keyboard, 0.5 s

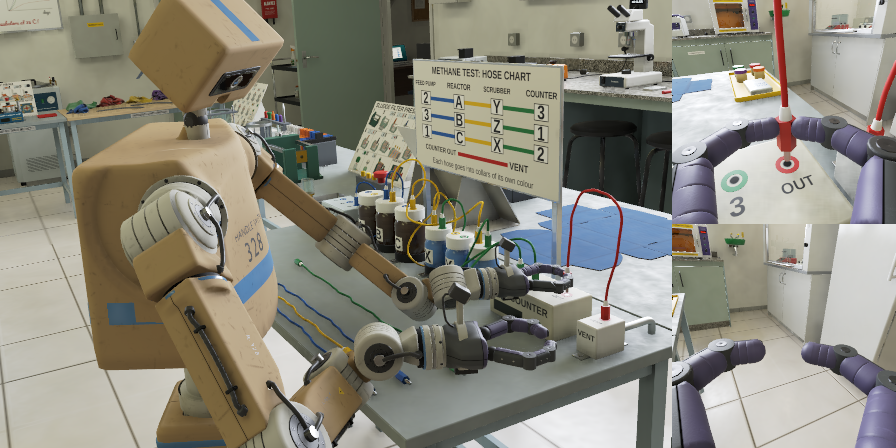R 261 444 906, 100 0 0, 0 0 -100, 26, tips 0 -22 130, 0 21 130. L 410 514 1319, 99 0 10, 10 0 -99, 7, tips 0 13 129, 0 -11 131. Base. Camera 629, -2 28 96, 100 7 0

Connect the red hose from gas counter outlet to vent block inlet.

R> x1 L> f14 x7
